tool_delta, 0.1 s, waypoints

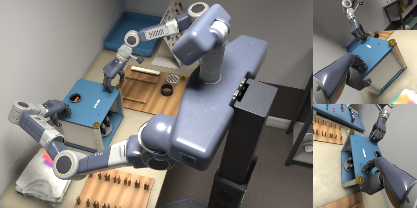R -188 1040 1118, 0 100 0, -81 0 -58, 38, tips 11 19 125, 24 72 126, 7 72 125, -10 40 66, -21 39 60. L -391 1049 922, 11 97 19, -53 22 -82, 33, tips 15 -22 124, 21 -70 125, 4 -71 125, -12 -72 121, -27 -73 109. Base. Camera 2055, 0 72 69, 100 0 0

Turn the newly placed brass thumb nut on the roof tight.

R509501500500501501501t505499500i499500500m500500500r500500500l500500500 L501503507498501500501t500499500i500500500m500497502r500501500l500500500 B500500500
